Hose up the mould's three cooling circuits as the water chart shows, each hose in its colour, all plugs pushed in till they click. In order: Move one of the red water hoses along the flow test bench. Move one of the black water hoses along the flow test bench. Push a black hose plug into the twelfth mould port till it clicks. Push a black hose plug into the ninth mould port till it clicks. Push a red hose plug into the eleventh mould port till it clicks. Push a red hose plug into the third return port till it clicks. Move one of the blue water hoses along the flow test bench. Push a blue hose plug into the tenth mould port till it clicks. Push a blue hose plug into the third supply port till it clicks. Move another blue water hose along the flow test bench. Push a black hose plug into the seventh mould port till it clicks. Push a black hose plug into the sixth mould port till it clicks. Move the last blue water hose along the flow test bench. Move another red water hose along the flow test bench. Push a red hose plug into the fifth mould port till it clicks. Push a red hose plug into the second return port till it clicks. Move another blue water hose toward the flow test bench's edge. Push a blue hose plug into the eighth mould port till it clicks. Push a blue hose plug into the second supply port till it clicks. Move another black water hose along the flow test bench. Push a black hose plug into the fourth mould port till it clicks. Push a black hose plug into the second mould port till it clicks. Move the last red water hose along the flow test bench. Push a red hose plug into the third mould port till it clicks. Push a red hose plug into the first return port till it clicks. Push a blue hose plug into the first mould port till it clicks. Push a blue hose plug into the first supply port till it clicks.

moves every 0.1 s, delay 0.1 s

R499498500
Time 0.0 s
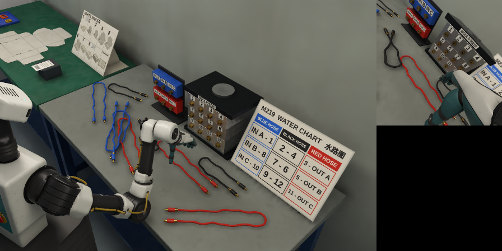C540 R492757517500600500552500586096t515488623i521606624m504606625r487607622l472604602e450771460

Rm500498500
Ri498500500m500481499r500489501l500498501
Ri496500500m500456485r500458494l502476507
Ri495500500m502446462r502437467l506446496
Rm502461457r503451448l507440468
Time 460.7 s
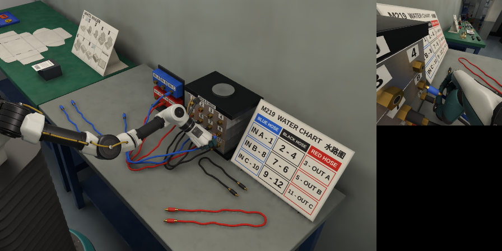C540 R527764540538586533566500425000t517536606i519555607m506545562r490543556l478542551e422733501

hold
hold
hold
R500494501501500499500
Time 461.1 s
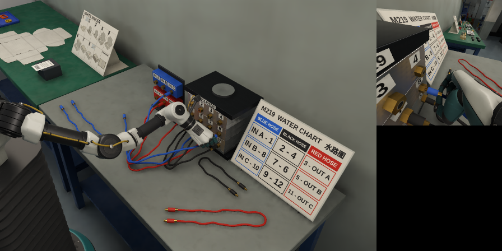C540 R527762540538586533566500425000t516536606i519556608m506545562r490543556l478542551e423733501

hold
hold
R500493502
R500492503
R501492505
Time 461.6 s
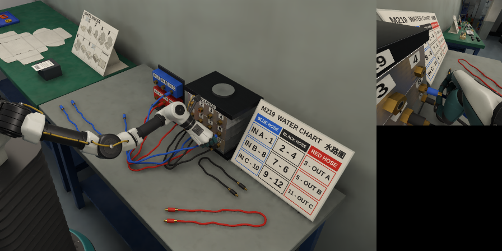C540 R527762541538586533566500425000t516536606i519556608m506545562r490543556l478542551e423733502

R503492507
R504493509
R505493511
R505493512
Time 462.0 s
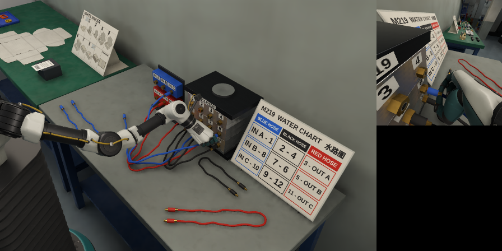C540 R528762542538586533565500424000t516536606i519556608m506545562r490543556l478542551e423731505

R505494512
hold
hold
R503494506
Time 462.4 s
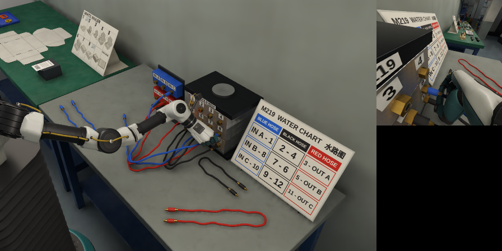C540 R528762542539586533565500424000t516536606i518556608m506545562r490543556l478542551e422730508

R502494503
R501494502
hold
hold
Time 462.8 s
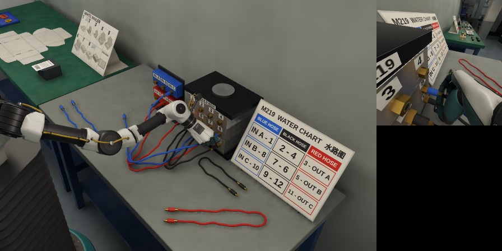C540 R528762542539586533565500424000t516536606i519556608m506545562r490543556l478542551e423731505

R500496502m500500501
R499497501t503513493i503488492m500499503r499499502l500499501
R499497500t502503498i501500497m500498507r500498507l501498505
R498495500t501494501i499508500m500499509r500498505l501497506
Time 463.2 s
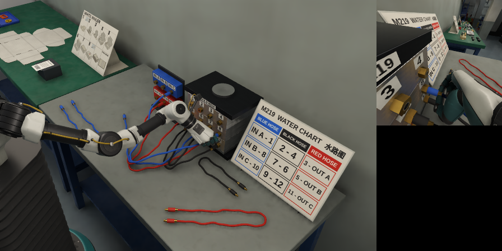C540 R528762542539586534566500425000t517536606i519556607m506543566r490541559l478540553e423732504

R494485498t501493501i499509500m500500505r500499503l501499506
R490474495500499500500t500493502i499508501m500500503r500500502l500500504
R482473497500495501500t500497500i500503500m500500502r500500502
R474477502499490501500m500500503r500500502
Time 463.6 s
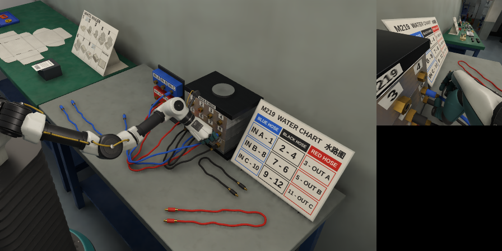C540 R524754541538586535568500426011t518529607i518566608m506543572r490541563l479539559e424732497

R465486509498486502500t500501499i500499500r500500502
R460494515498483502500r500500502
R458499518498482502500r500500502
R458499518498482502500
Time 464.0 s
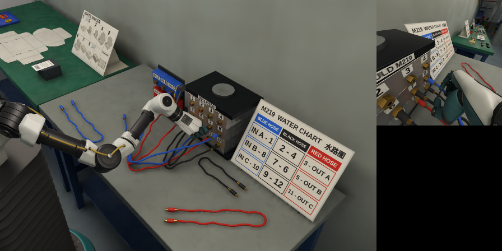C540 R509751547528587540582499443010t518529606i518565608m506543574r490540565l479539559e424733482

R459498518498482502500
R460498517498482502500
R461499517498482502500
R461499517498482502500
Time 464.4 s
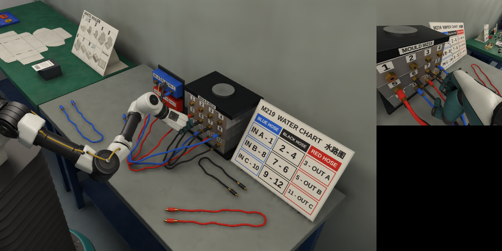C540 R492751554516589542594499466010t518529606i518565608m506543574r490540566l479539559e425730472

R462499517498482501500
R462499518497482501500
R462500518497482501500
R460501519498482501500
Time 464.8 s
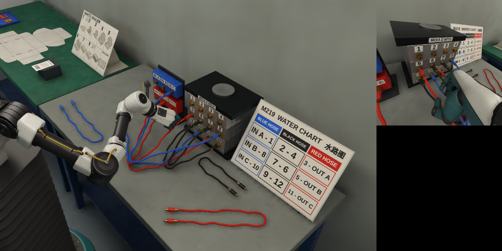C540 R476752561504591541600500491010t518529606i518565608m506543574r490540566l479539559e424730469

R458504520498482500500
R457506521498483500500
R457509521498484500500
R458513520498486500500
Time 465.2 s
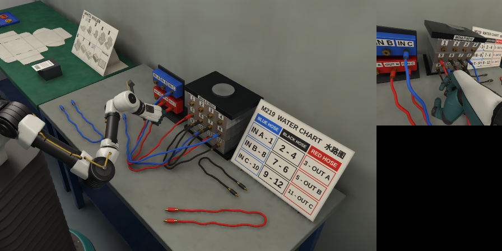C540 R458755570494592539599500515010t518529606i518565608m506543574r490540566l479539559e417742475

R464517516498491500500
R472518512499495500500
R484512507
hold
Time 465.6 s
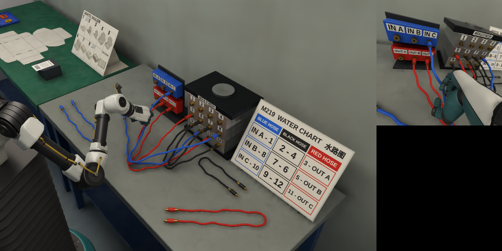C540 R447762575491593536597500525010t518529606i518565608m506543574r490540566l479539559e404755483

R499499500
hold
B500501500
B504508500
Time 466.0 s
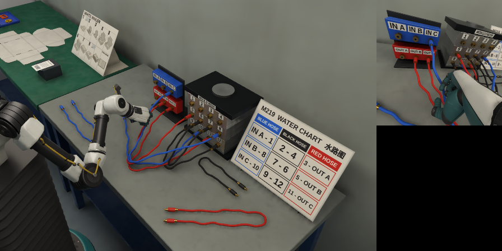C540 R447762575491593536597500525010t518529606i518565608m506543574r490540566l479539559e404755483

B510520499
B516533499
B521544499
B524551499
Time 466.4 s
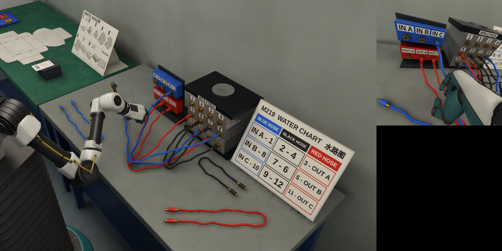C540 R437762584491593537597500524010t518529606i518565608m506543574r490540566l479539559e393756494

B525552498
B523549498
B519541498
B514529499
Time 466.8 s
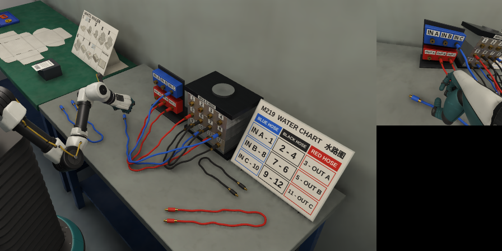C540 R421762601491593536597500524010t518529606i518565608m506543574r490540566l479539559e378755508

B507514500
hold
hold
hold
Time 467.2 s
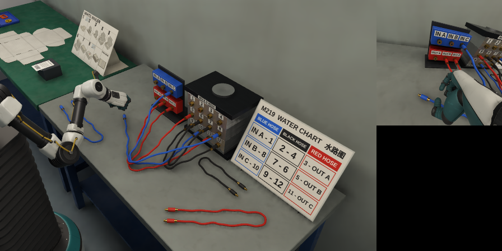C540 R419762603491593536597500524010t518529606i518565608m506543574r490540566l479539559e376754511

hold
hold
hold
hold
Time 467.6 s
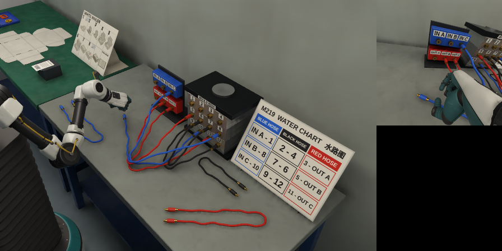C540 R419762603491593536597500524010t518529606i518565608m506543574r490540566l479539559e375755512

hold
hold
hold
R500512505
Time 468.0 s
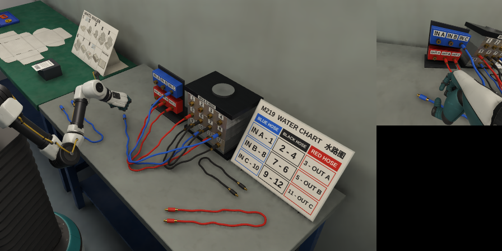C540 R419762603491593536597500524010t518529606i518565608m506543574r490540566l479539559e376755511

R501525509
R502532511
R502531510
R502532510
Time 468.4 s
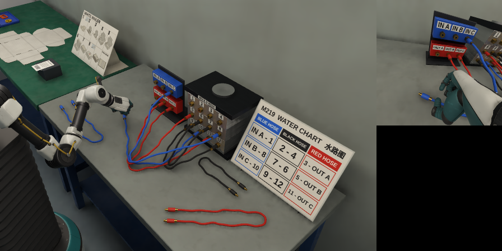C540 R420774607491593536597500524010t518529606i518565608m506543574r490540566l479539559e369760515

R502531510
R501528509500501499500
R499526507
R498520504
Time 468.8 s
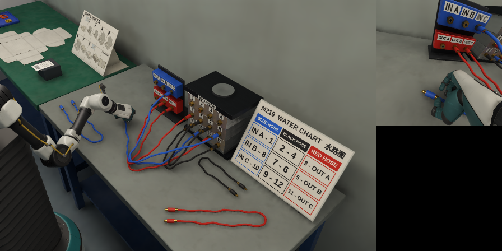C540 R421787611491593536597500523010t518529606i518565608m506543574r490540566l479539559e362763519

R498513501
R499505499
hold
hold
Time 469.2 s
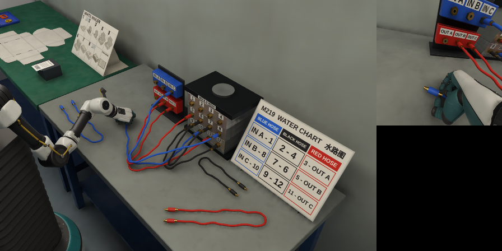C540 R421791611492593536597500523010t518529606i518565608m506543574r490540566l479539559e361764520

R499499500i500499500
Rt500504500i501495500
hold
Ri500495500
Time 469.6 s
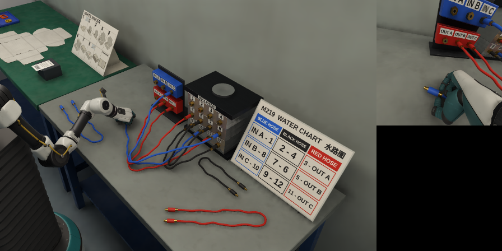C540 R421791611492593536597500523005t518532606i518561608m506543574r490540566l479539559e361764520

Rt499502500i500495500
Ri500495500
Rt500501499i501497498
Rt501508496i502492495m500500498r500500498l500500498
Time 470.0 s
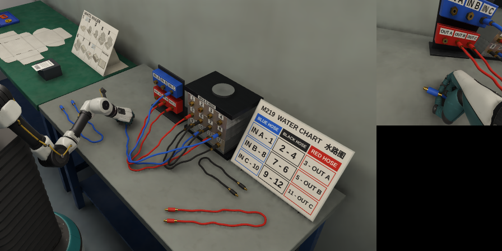C540 R421791611492593536597500523002t517533606i518557608m506543574r490540566l479539559e361764520

Rt502514492i503487491m500500497r500500497l501500497
Rt501511495i502489495m500500497r500500497
Rt501507497i501493497m500500497r500500497l501501497
Rm500500497r500500497
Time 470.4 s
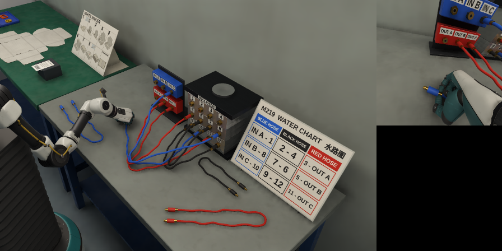C540 R421791611492593536597500523000t518535605i520556607m507543570r490540562l479540556e361764520

Rt501508497i500492497m500500497r500500497l500500498
Rm500500497r500500497l500500498
hold
R499497500i501492496m500500497r500501497l500501498
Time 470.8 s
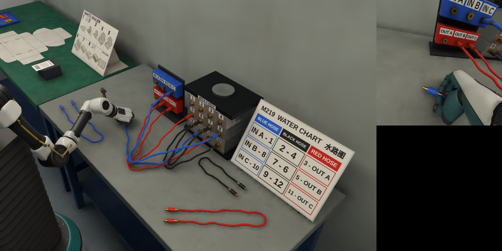C540 R421791611492593536597500523000t518535606i519556608m507543567r490540559l479540553e361764520

R501490500
R503480501501501500500
R509472503501505500500t501509496m500501498r499501499l500501499
R515469504501510500500
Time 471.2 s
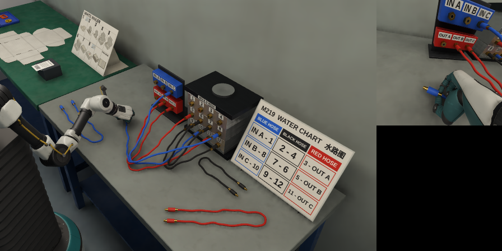C540 R423784612493593537598500520000t518535606i519555608m507544564r490541557l478541551e363762521

R519471505502515500500t501510495i502491495m500501499r499501499
R520476506503517500500t501512494i502489494r500502499
R521481506503517500500t502514493i503488493
R521483505502517500500t502516491i502486491
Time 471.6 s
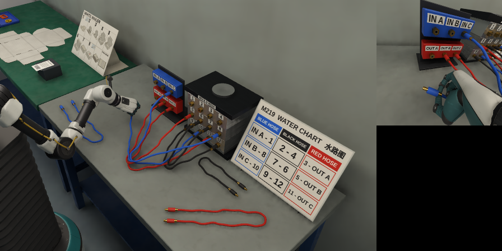C540 R432775614501591541600500498000t517535606i520555608m507545563r490543556l478542551e367759530

R520484504502518500500t502517490i502484490
R518484503502518499500t503519489i504483489
R517484502502518499500
R516484500502517499500
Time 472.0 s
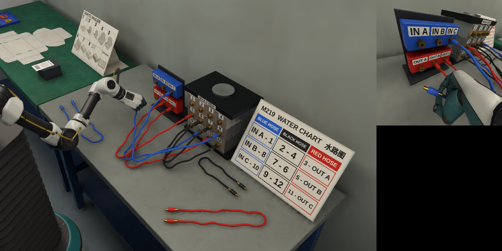C540 R441769615512590542596500472000t517536606i519555608m507545563r490543556l478542551e368755540

R515483498503517499500
R513482496502517498500
R512481494502518498500
R511481492502518498500
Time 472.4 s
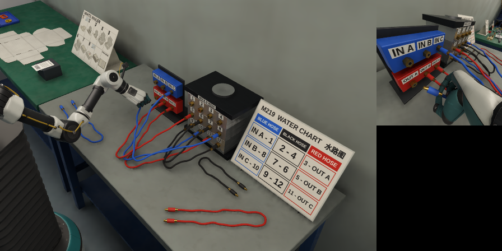C540 R448762614524588541586500449000t517536606i519555608m507545563r490543556l478542551e369751548

R510480490502517498500
R509479489502516499500
R511483491501515499500
R513488496501513499500
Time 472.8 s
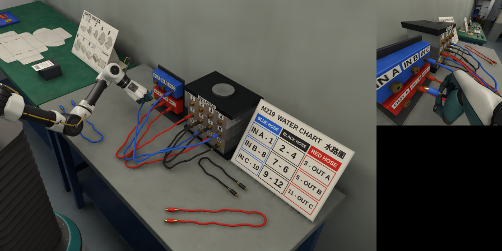C540 R454755610535586536572500430000t517536606i519555608m507545563r490543556l478542551e372746553

R511494501501508499500
R509498504500504499500
R506499503
R503499502
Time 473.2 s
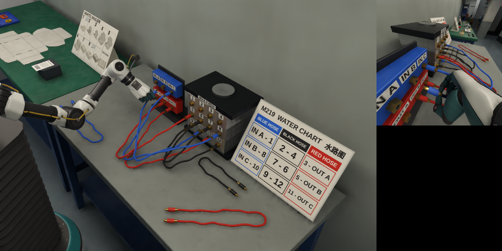C540 R458754611538586533566500425000t517536606i519555608m507545563r490543556l478542551e373742557

hold
hold
hold
R503501501500504500500
R508503503500507501500
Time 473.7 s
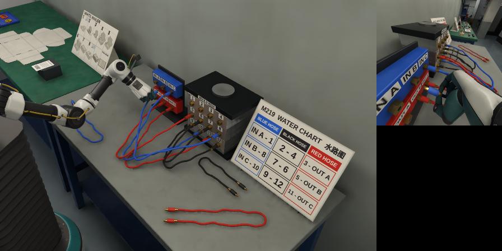C540 R459754611539586533566500425000t517536606i519555608m507545563r490543556l478542551e373741558

R510501505500507501500
R508497505500505500500
R503496503
hold
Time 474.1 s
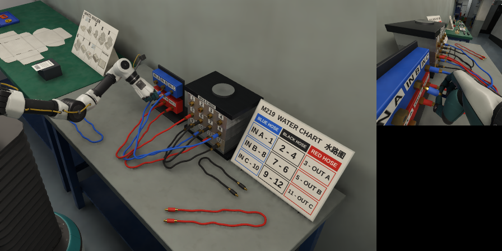C540 R463755613541587530559500419000t517536606i519555608m507545563r490543556l478542551e374735563

hold
hold
hold
R496495499
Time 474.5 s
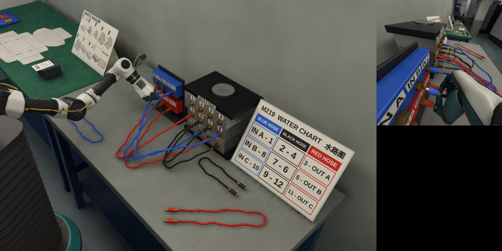C540 R463755613541586530559500419000t517536606i519555608m507545563r490543556l478542551e374735563

R493493497
R494493499
R498494501
hold
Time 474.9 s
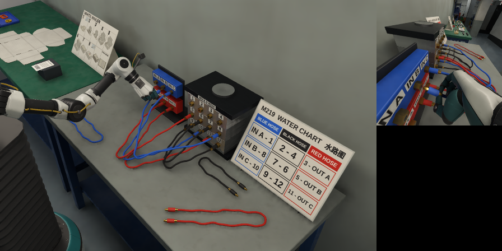C540 R462754613541586530559500419000t517536606i519555608m507545563r490543556l478542551e374735563

hold
hold
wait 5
R499498500
R500498500
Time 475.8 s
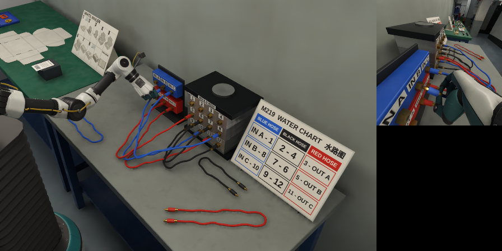C540 R462753613541586530559500419000t517536606i519555608m507545563r490543556l478542551e374735563

R501497501
R501497501
R502497502
R502497503
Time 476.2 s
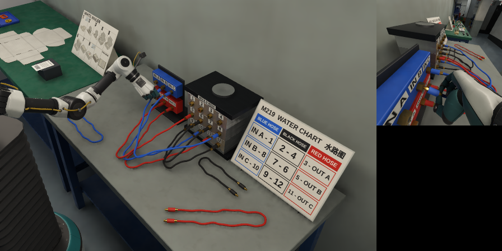C540 R463753614541586530559500419000t517536606i519555608m507545563r490543556l478542551e374734564

hold
R501496502
R500494502
R499491502
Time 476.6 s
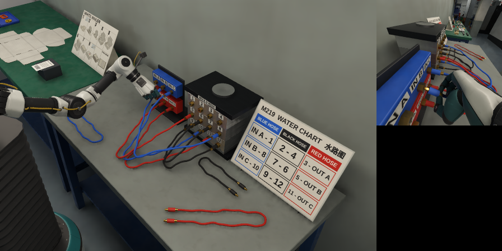C540 R463753614541586530559500419000t516536606i519555608m507545563r490543556l478542551e375733565

R499489502
R500488502
R500488502
R500488502
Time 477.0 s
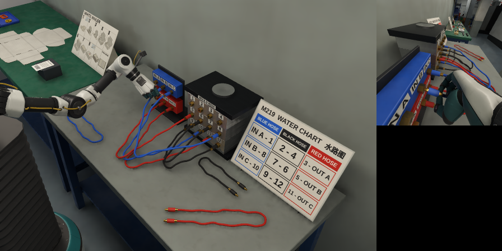C540 R463751614541587529559500419000t515536606i519555608m507545563r490543556l478542551e375732565

hold
R500493502
hold
hold
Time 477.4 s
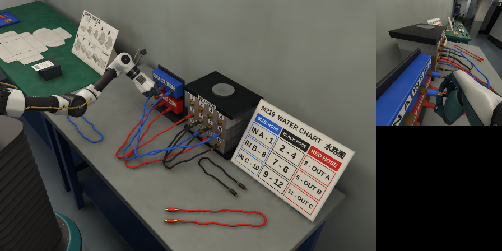C540 R463750614540587529559500419000t515536606i519556608m507545563r490543556l478542551e375731566

R499492502
R499491504
R500491506
R502492508
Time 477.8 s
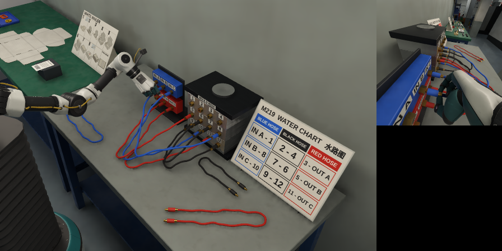C540 R463749615540587529559500419000t515536606i518556608m507545563r490543556l478542551e375731566

R503493510
R504493512
R505493512
R505493512
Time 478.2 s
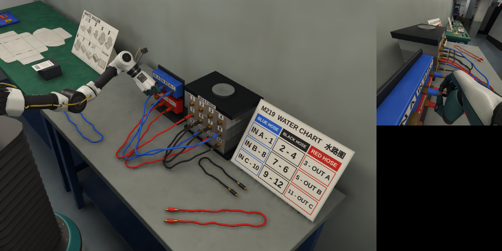C540 R464749616540587528558500418000t515537606i518557609m507545563r490543556l478542551e375727569

R505493512i504480487
hold
R504493507
R501500503500500500500
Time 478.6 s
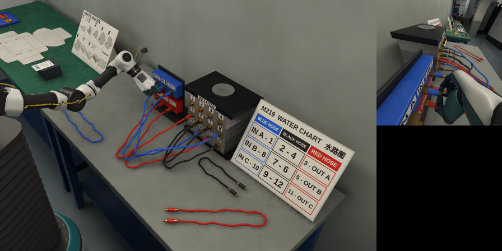C540 R464749616540587529558500418000t515537606i518557609m507545563r490543556l478542551e375727569

hold
hold
R501499505
hold
hold
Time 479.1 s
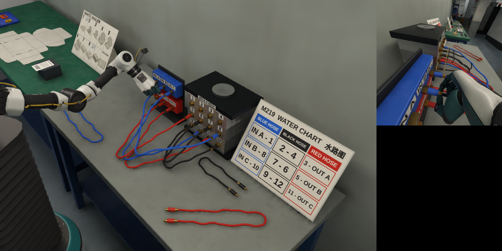C540 R464749616540587528557500418000t515537606i519557608m507545563r490543556l478542551e375727569

R500499504
R499498503
Ri504481488
Rt503511493i502487492m500500502r500499502l500499501
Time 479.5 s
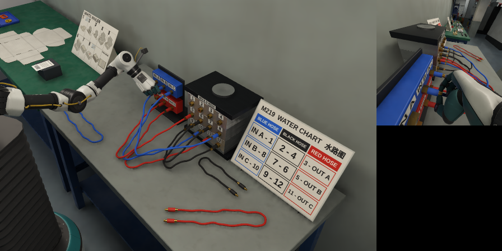C540 R464749616540587528557500418000t516537606i519557608m507545563r490543556l478542551e375728568

Rt502500498i500500497m500499507r500498505l500499503
Rt501492500i498510499m500499508r500496507l501497506
Rt501490502i497511500r500498508l501498507
Rt501489503i498510500m500500505r500500506
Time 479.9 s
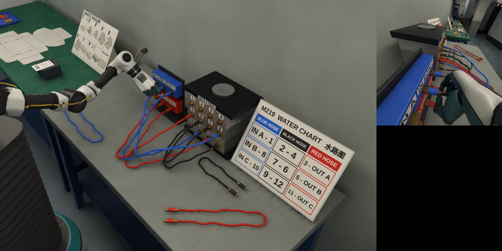C540 R464749617540587528558500418009t517531606i518565607m507543571r490540563l479539557e375727569

Rt500495500i499504500m499500504r500501505
Rt500499499i500499500m499500504
Ri500498500r500500503
hold
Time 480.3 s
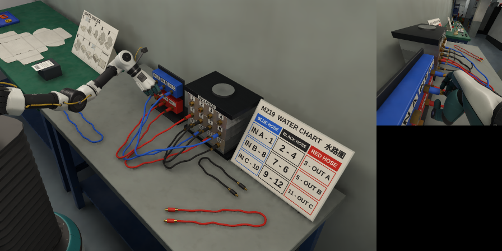C540 R464749617540587528558500418015t517526606i517568608m506543574r490540568l479539559e375727569

R499497498m500501502r500500501
R496490496499497500500
R494482494499494501500r499500500
R493479494499489502500m500500499r500500499
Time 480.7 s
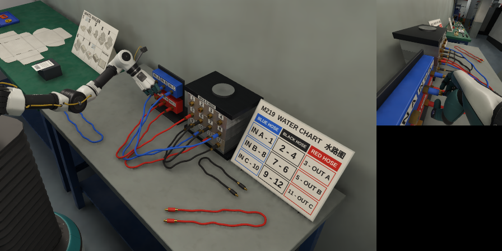C540 R463746616538588529561499421015t517526606i517568607m506544576r490540568l479539559e375729567

R493481495498485502500r500500498
R492486495498482502500
R493489497498482502500
R494492498497482502500
